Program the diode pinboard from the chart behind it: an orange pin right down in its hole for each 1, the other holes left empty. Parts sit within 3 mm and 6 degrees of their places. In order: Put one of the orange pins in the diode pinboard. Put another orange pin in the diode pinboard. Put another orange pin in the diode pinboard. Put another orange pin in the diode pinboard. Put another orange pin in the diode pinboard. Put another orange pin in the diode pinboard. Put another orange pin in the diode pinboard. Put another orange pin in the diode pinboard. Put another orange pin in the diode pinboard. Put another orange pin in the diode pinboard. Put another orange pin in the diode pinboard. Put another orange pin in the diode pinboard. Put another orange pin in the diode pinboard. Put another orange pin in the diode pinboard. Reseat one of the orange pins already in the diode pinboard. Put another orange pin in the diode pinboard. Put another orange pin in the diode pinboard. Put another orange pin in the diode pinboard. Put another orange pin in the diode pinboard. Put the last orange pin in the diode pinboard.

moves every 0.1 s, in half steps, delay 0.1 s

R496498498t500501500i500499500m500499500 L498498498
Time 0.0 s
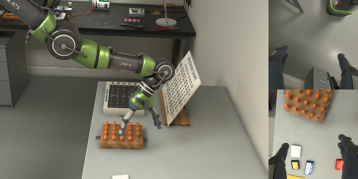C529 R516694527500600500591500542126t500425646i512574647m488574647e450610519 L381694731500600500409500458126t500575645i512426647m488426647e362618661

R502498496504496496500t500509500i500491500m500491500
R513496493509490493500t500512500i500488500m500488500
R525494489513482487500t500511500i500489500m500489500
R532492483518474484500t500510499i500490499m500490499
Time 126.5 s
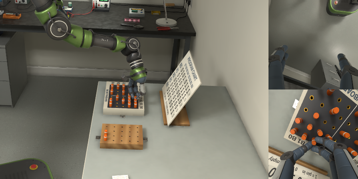C529 R515715621500600500441500581000t500491643i512513646m488500642e429628607 L387694815500600500409500458126t500575645i512426647m488426647e368618746

R496474498t500496500i500504500m500504500
R495458493
R484450466
R469452434t500497501i500500501m500507502
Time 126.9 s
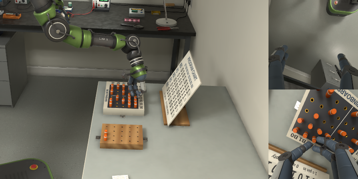C529 R514711621500600500441500581006t500487643i512517646m488504642e427630606 L388694815500600500409500459126t500575645i512426647m488426647e368618746

R458466405t500496501m500510503
R452480388t500496502m500510504
R448494382t500497501m500508503
R449498380t500498501i500501500m500505502
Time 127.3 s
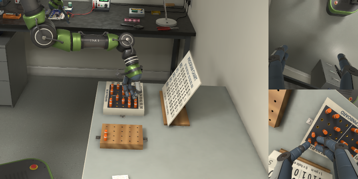C529 R508705605500600500441500581014t500483645i512517647m488513645e416634599 L387694815500600500409500458126t500575645i512426647m488426647e368618746

R446500382
R448500382
R446500382
R447500380t500499500
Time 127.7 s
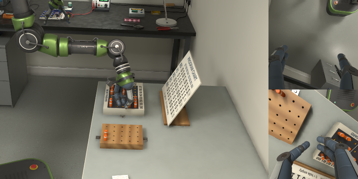C529 R499705585500600500441500581017t500482645i512518647m488516646e404637593 L388694815500600500409500459126t500575645i512426647m488426647e368618746

R447500380m500501500
R448502382
R450510388
R454520401
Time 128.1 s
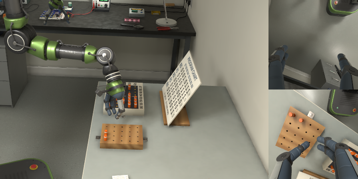C529 R490705565500600501441500581019t500481645i512518647m488517646e396638591 L388694815500600500409500459126t500575645i512426647m488426647e368618746

R468528426
R481530456
R490522479
hold
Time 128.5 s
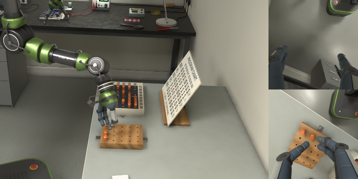C529 R485710553500600500441500581019t500481645i512518647m488517646e393638591 L388694815500600500409500459126t500575645i512426647m488426647e368618746

hold
hold
R498512498
R498524498t500504500i500495500m500497500
R498532498m500496500
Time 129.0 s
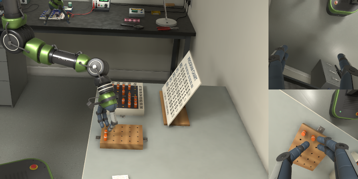C529 R485711553500600500441500581019t500481645i512518647m488517646e393638591 L388694815500600500409500459126t500575645i512426647m488426647e368618746

R498528498t500504500i500494499
R500518498t500504500i500495499m500496500
R500510498t500501500i500498500m500499500
Rt500507497i500494498m500495498
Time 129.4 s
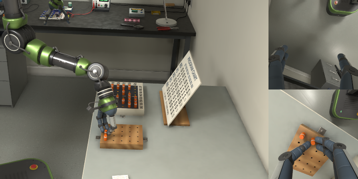C529 R484716553500600500441500581010t500486645i512512646m488514646e394638591 L388694815500600500409500459126t500575645i512426647m488426647e368618746

R498500498t500501500i500499500m500499500
R498492498t500506498i500495498m500495499
R498480498t500510496i500492497m500493498
R498462498t500511495i500491496
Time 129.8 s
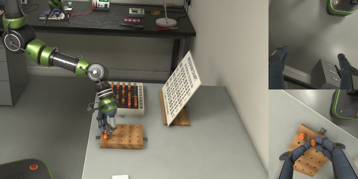C529 R485716553500600500441500581006t500488645i512511646m488511646e394638591 L388694815500600500409500459126t500575645i512426647m488426647e368618746

R500444502t500511495i500488495m500493497
R508432523t500516491i500482491m500490495
R517432548t500517491i500480490m500491495
R530450580t500518491i500478490m500491496
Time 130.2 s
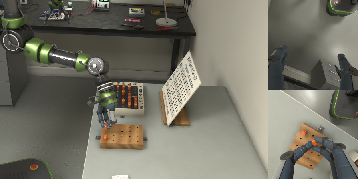C529 R485708554500600500441500581000t500492643i512512646m488503643e392638591 L388694815500600500409500459126t500575645i512426647m488426647e368618746

R537472605i500477489
R543488621
R545496626i500475488
R547498626
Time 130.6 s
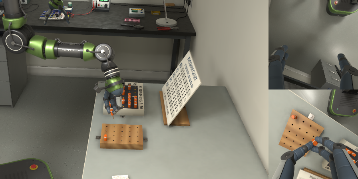C529 R491702570500600500441500581000t500493642i512513647m488500642e395638592 L388694815500600500409500459126t500575645i512426647m488426647e368618746

R545500626
R547500626
R545500626
R545498626
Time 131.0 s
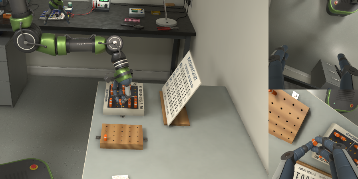C529 R499701592500600499441500581000t500493642i512512647m488500642e403637594 L388694815500600500409500459126t500575645i512426647m488426647e368618746

R545498626
R547498626
R545500624
R544510617t500516492i500474487m500493496
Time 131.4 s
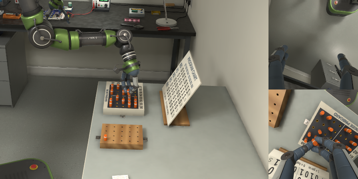C529 R507702614500600499441500581000t500493642i512512647m488500642e415634601 L388694815500600500409500459126t500575645i512426647m488426647e368618746

R537520607
R526530575
R515534544
R506526517
